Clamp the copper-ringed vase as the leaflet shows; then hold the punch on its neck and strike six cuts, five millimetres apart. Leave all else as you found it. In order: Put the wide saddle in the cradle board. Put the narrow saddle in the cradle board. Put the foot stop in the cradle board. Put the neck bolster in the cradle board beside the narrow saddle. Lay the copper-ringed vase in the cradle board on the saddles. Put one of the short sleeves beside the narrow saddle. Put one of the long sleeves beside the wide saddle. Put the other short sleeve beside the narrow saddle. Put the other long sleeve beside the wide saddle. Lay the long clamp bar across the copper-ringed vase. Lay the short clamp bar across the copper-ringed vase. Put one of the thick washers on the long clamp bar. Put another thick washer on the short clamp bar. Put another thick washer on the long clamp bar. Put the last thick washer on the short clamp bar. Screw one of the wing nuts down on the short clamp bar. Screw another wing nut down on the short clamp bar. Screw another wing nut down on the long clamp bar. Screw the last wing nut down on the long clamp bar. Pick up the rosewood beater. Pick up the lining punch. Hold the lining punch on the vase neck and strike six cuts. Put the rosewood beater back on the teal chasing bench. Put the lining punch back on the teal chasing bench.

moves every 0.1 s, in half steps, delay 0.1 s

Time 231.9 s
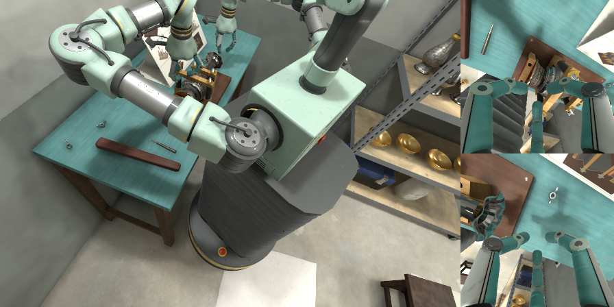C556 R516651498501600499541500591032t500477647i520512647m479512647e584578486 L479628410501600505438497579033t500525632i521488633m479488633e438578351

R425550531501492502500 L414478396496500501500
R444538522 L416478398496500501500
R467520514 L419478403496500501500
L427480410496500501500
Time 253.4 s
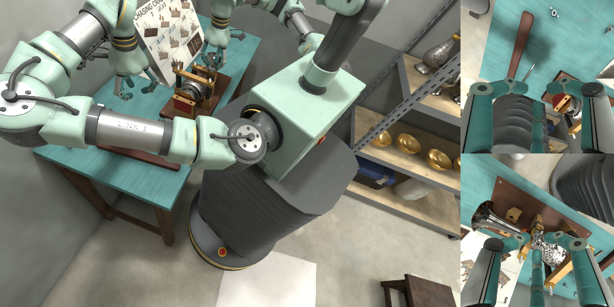C556 R508634444500600500475500403027t500478647i519511646m481511646e566584483 L451622378500600500438500579033t500525632i521488633m479488633e433575311

R502498501500348500500
R502498501500348500500
R502498499500350500500
R502498499500350500500
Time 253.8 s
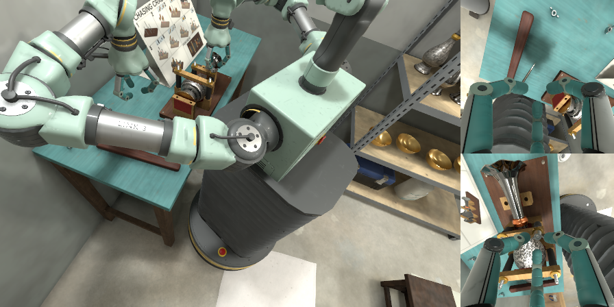C556 R508634444500600500559500419028t500478647i519511646m481511646e567578482 L451622378500600500438500579033t500525632i521488633m479488633e433575311

R502496499500350500500
R502496499500348500500
R502498499500350500500
R502498499500350500500
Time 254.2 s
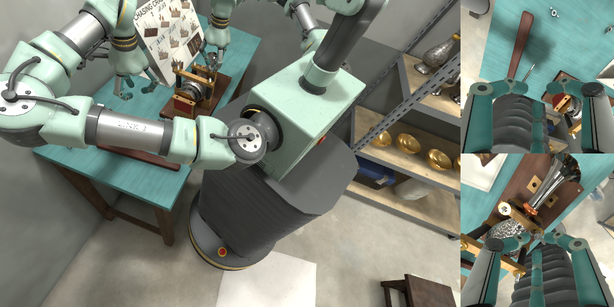C556 R508634444500600500600500494028t500478647i519511646m481511646e568574481 L451622378500600500438500579033t500525632i521488633m479488633e433575311

R504498499500350500500
R504496501500348500500
R502498501500348500500
R502498501500350500500
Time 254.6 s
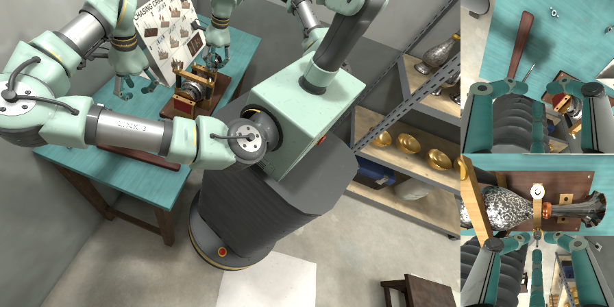C556 R508634444500600500569500573028t500478647i519511646m481511646e568569480 L451622378500600500438500579033t500525632i521488633m479488633e433575311

R502498499500350500500
R502498499500350500500
R502498499500348500500
R502498499500348500500
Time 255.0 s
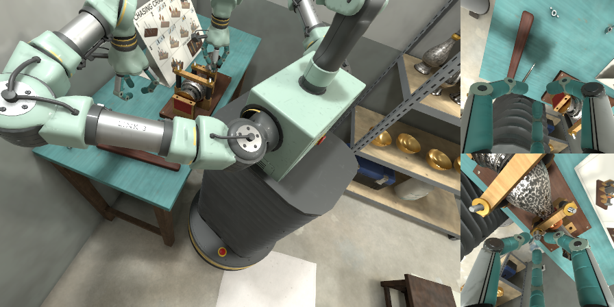C556 R508634444500600500488500599028t500478647i519511646m481511646e569566479 L451622378500600500438500579033t500525632i521488633m479488633e433575311

R502498499500376500500
R502496501500422500500
hold
hold
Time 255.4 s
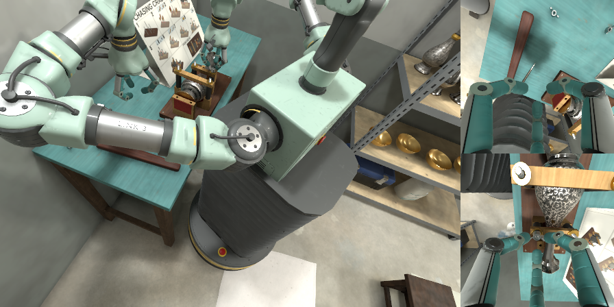C556 R508634444500600500430500571028t500478647i519511646m481511646e569564478 L451622378500600500438500579033t500525632i521488633m479488633e433575311

hold
hold
R504516499500514500500
R504532499500526500500
R504540499500526500500
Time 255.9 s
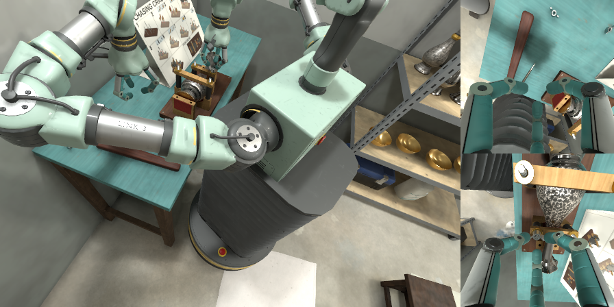C556 R508634444500600500430500571028t500478647i519511646m481511646e569564478 L451622378500600500438500579033t500525632i521488633m479488633e433575311

R502532501t500505500i497498500m503499500
R502518499i496498500m504498500
Rt500505500i496498500
Rt500506500i496497500m504498500
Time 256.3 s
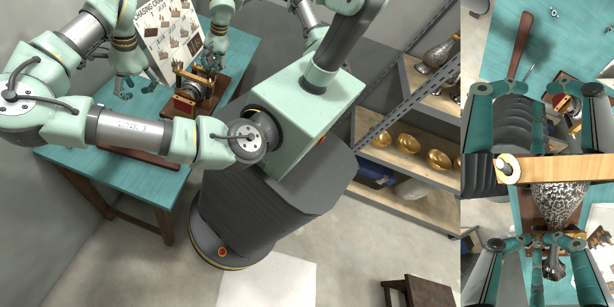C556 R508640444500600500438500579023t500481647i517510647m483510646e568568480 L451622378500600500438500579033t500525632i521488633m479488633e433575311

R502498501500506500500t500506500i496497500m504498500
R502498501500522500500t500506499i495497500m504498500
R502498501500548500500t500507499i497499500m499500500
R504498501500582500500t500507497i493497497m506496497
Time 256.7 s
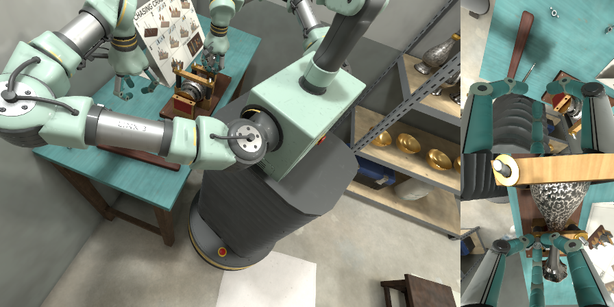C556 R508640444500600500441500581015t500486648i514507647m486508647e567568480 L451622378500600500438500579033t500525632i521488633m479488633e433575311

R504498501500614500500t500511494i486494492m513492492
R503500503501634502500t500515491i480491487m518489489
R501498502501644502500t500514492i480492488m516490490
R503498503501646502500i480494489m515491491
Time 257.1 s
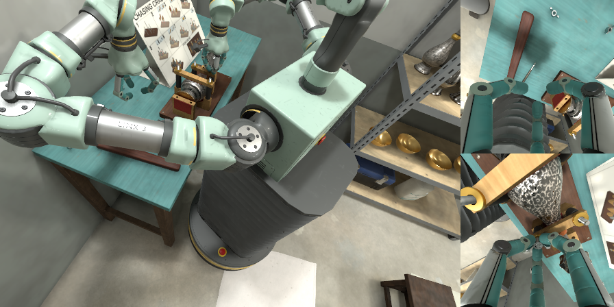C556 R508641444500600500493500600011t500488647i513505647m488507646e567570480 L451622378500600500438500579033t500525632i521488633m479488633e433575311

R503498503500646500500e498532508
R503498503500646500500
R504498501500646500500
R506498502500648500500
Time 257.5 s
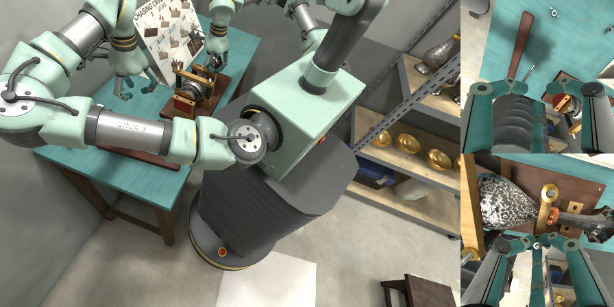C556 R508641444500600500570500572010t500488646i513505646m488507646e567575481 L451622378500600500438500579033t500525632i521488633m479488633e433575311

R506498502500648500500
R506498500500646500500
R506498500500646500500i480495489
R506498500500644500500
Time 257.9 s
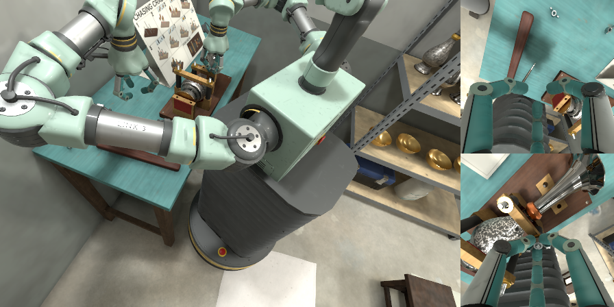C556 R508641444500600500600500494010t500488646i513505646m488507646e567579482 L451622378500600500438500579033t500525632i521488633m479488633e433575311

R507498498500646500500
R505498497500646500500
R505498497500646500500
R505498497500644500500i480496489
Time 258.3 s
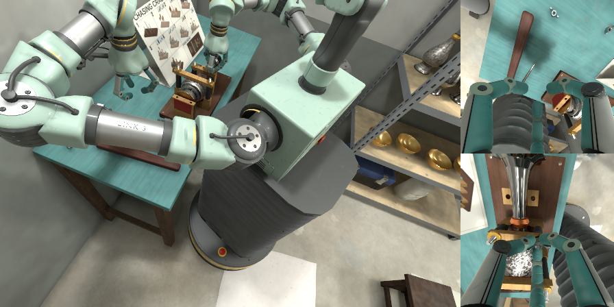C556 R508641445500600500562500422010t500488646i513505646m488507646e567584483 L451622378500600500438500579033t500525632i521488633m479488633e433575311

R503498497500644500500
R503498497500644500500
R501498496500646500500e490546499
R501498496500646500500t500513493i479497489
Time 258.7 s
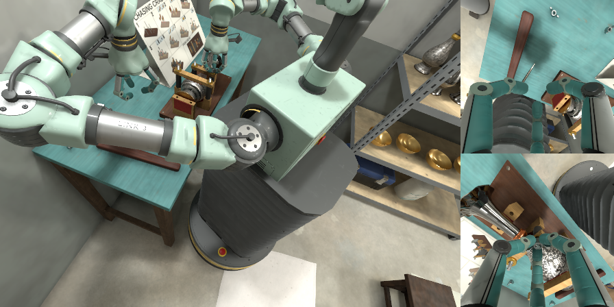C556 R508641445500600500483500401010t500488646i513505646m488507646e566590483 L451622378500600500438500579033t500525632i521488633m479488633e433575311

R501498496499646502500
R501498496499644502500
R499498498499636502500
R499498498500598500500
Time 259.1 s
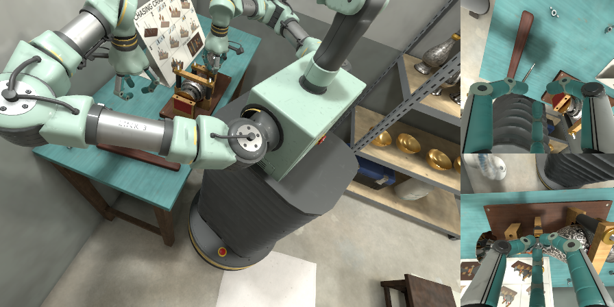C556 R509641445500600500415500447010t500488646i513505646m488507646e565597483 L451622378500600500438500579033t500525632i521488633m479488633e433575311

R498498499500554500500
hold
Ri479498489m516491490
hold
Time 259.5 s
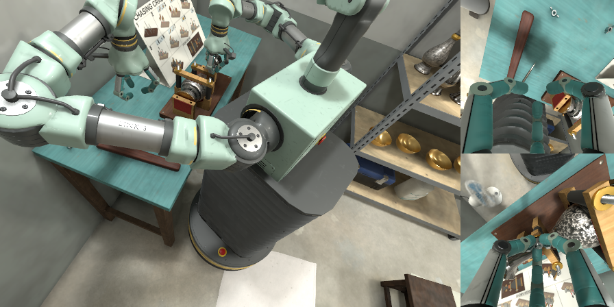C556 R509641444500600500401500488010t500488646i512505646m488507646e564601482 L451622378500600500438500579033t500525632i521488633m479488633e433575311

Rt500509495i485495492m512493493
R498492499t500503499i494499498m504497498
R498484499t500499500i501500500m499500500
R500468500t500498500i501502500m498501500
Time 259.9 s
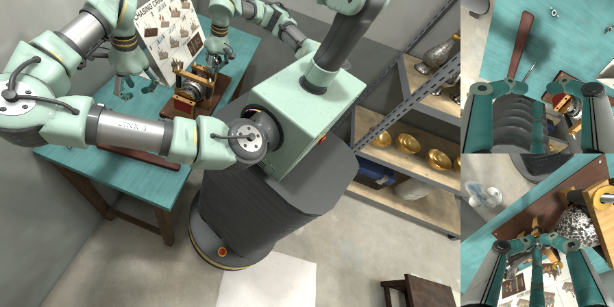C556 R509641444500600500401500489011t500487647i513505646m488507646e564601482 L451622378500600500438500579033t500525632i521488633m479488633e433575311

R501452498502496501500t500498499i502503499m497502500
R501458498502486501500t500497499i502503499m496503500
R502474499500466500500t500493500i504506500m495503501
R502492499500428500500
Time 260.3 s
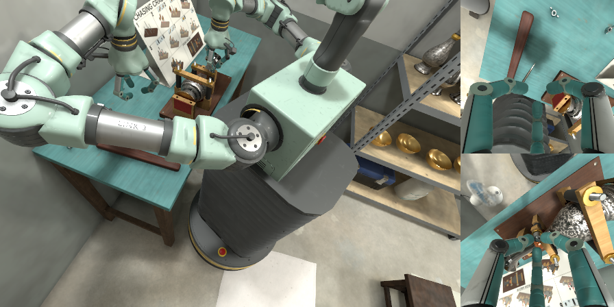C556 R508635444500600501401500486017t500485646i516507646m485508646e563596482 L451622378500600500438500579033t500525632i521488633m479488633e433575311

R504498501500390500500i502503500
R504498501500362500500i500501500m499501500
R504498499500352500500t500499500
R502498499500350500500
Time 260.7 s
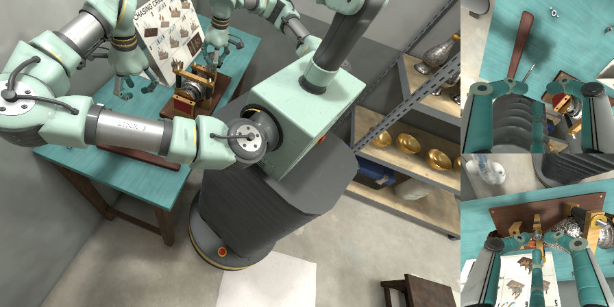C556 R508634444500600501422501438027t500479647i519511646m481510647e564591483 L451622378500600500438500579033t500525632i521488633m479488633e433575311

R502498499500350500500
R502498501500350500500e503470497
R502496501500350500500
R502498499500350500500
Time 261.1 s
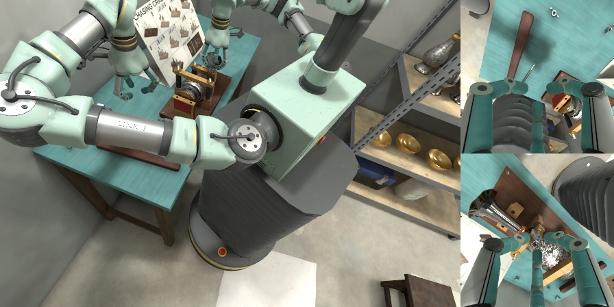C556 R508634444500600501497501400028t500478647i519511646m481511646e566585483 L451622378500600500438500579033t500525632i521488633m479488633e433575311

R502496499500350500500
R502498499500348500500
R502498499500348500500
R502498501500350500500
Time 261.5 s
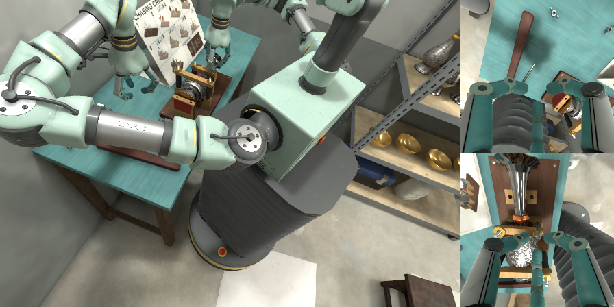C556 R508634444500600500575500434028t500478647i519511646m481511646e567579482 L451622378500600500438500579033t500525632i521488633m479488633e433575311

R502496501500350500500
R502496499500350500500
R502496499500348500500
R502498499500348500500
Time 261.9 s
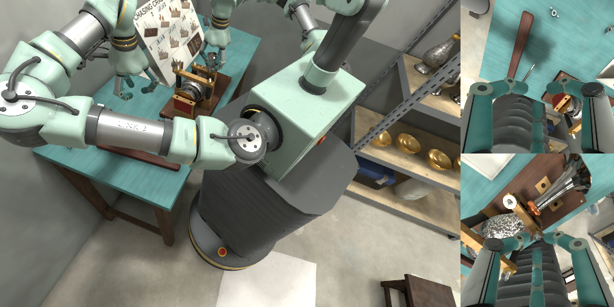C556 R508634444500600500599500515028t500478647i519511646m481511646e568574481 L451622378500600500438500579033t500525632i521488633m479488633e433575311

R502498499500350500500
R502498501500350500500
R502498499500350500500
R504498501500350500500
